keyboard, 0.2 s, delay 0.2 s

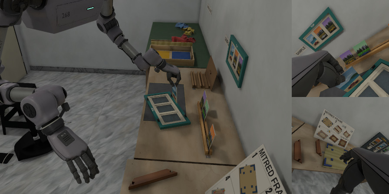R -204 577 530, 0 100 0, 86 0 -52, 96, tips 15 -12 123, 26 105 124, 5 106 125, -16 106 122, -40 102 103. L 168 682 1241, 15 99 5, -98 16 -9, 0, tips 15 -39 124, 21 -53 126, 5 -52 125, -12 -42 56, -28 -39 52. Base. Camera 849, 0 53 85, 100 0 0

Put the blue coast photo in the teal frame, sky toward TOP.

L> a20 r2 w29 q2 l3
